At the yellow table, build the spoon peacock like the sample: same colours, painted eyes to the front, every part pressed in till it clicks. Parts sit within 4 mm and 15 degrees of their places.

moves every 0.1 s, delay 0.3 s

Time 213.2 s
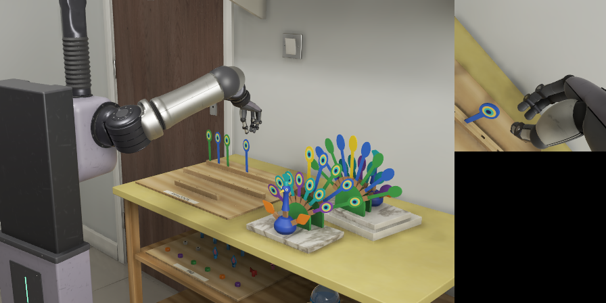C516 R518625741501600501573498568014t513526604i520553605m505552605r491534555e496570649

hold
hold
R499506501
R499513501
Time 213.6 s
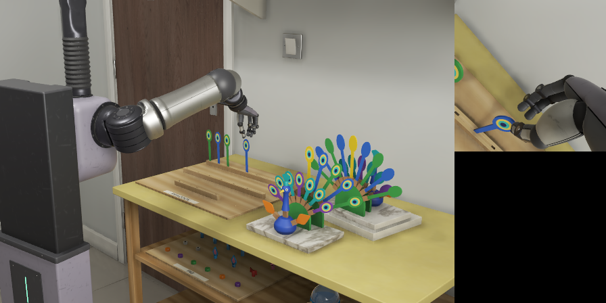C516 R516630745501600501573498568014t513526604i520553605m505552605r491534555e494572654

R499519501
R499520501t500504500i500496500m500496500e501510505
R499517501i500495500m500495500e501509504
R499512501t500504500i500495500m500495500e502510503
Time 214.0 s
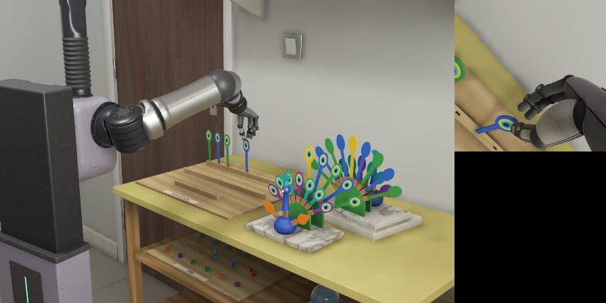C516 R516632745501600501573498568014t513526604i520553605m505552605r491534555e494573654

R499508501t500504500i500495500m500495500e500505503
R499506500t500504500i500495500m500495500e500503502
R499504500t500504500i500495500m500495500e500502502
Rt500501500i499498500m500499500e500501501
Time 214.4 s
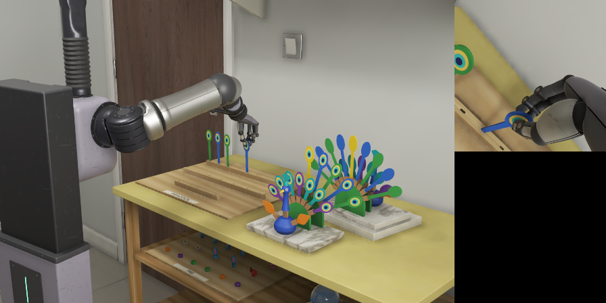C516 R516637746501600501573498568005t513530604i520548605m505547605r491534555e494576655

R498496500t501516494i498493497m500494496r500500499
R499489499t504530484i496486493m499487491r500500497
R499483498t506537475i495482489m498482487
R500479495499500499500m498483488
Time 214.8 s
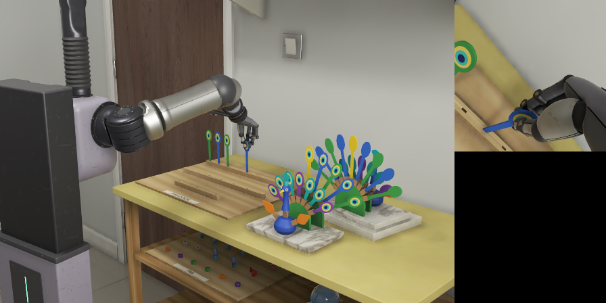C516 R516639746501600501573498568000t513532605i520544606m505544606r491534555e494576656

R502477487t506536476i495481490m498481488r500500498
R504476477499500499500t505535477r500500498e509487477
R509474463499500498500r500500498e514485463
R512472451498500497500i495479489r500500498e516484452
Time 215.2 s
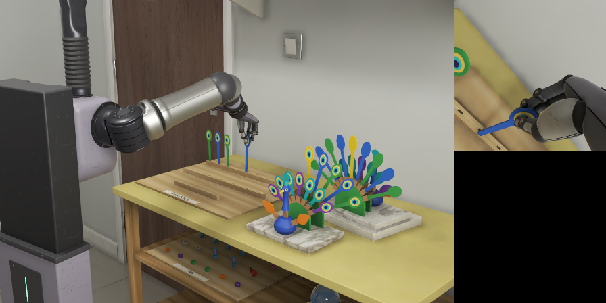C516 R517634745502600501573498568000t513535604i520544605m506544605r491534552e494574655

R514471442498500496500e516485443
R515471437497500496500r500501498
R516473435497499496500
R516474434497499496500
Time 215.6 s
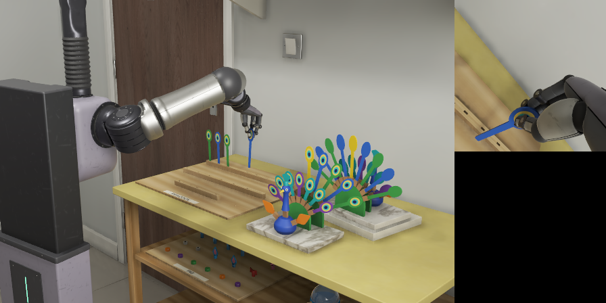C516 R520626734504600500573497568000t513535604i519544606m505543605r491534550e497570645

R516477433497499496500i495480489r500501498
R517479433497500496500
R517481432496500496500e501518436
R517483432496500495500
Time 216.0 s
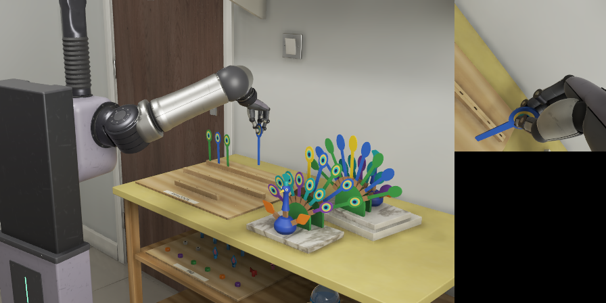C516 R525618713509600497572496569000t513535604i520544606m505543605r491535548e501566625

R518485431496499495500
R518488431497499495500
R518490431497500495500
R518493431497500495500
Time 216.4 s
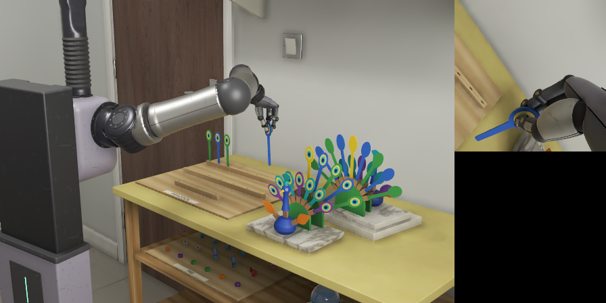C516 R531612692514599494572494569000t513535604i520544606m505543605r491536547e502570605

R518496432496500495500
R518499434496500495500
R517501441496500496500
R515503449497500497500e482540479
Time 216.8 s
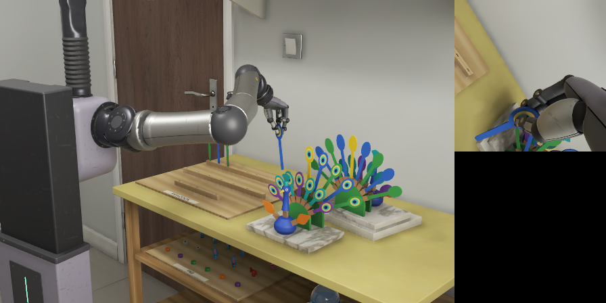C516 R538609670519598492571492570000t513535604i520544606m505543605r491536547e499584587

R511505460498500498500e484528484
R508506470498500498500
R505505482
hold
